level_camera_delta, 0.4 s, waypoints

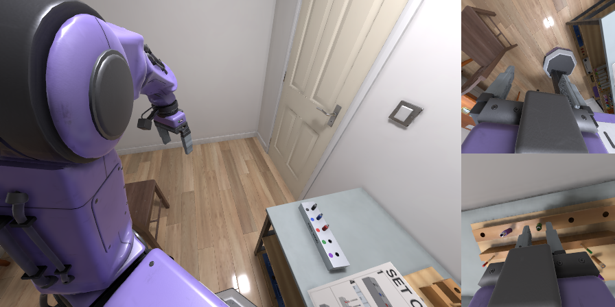R 823 633 -108, 34 94 8, 22 0 -98, 32. L -185 337 412, 0 100 0, 86 0 -51, 94. Base. Camera 760, 0 68 73, 100 0 0

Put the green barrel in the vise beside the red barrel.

R499538501 L500500500 B500500500
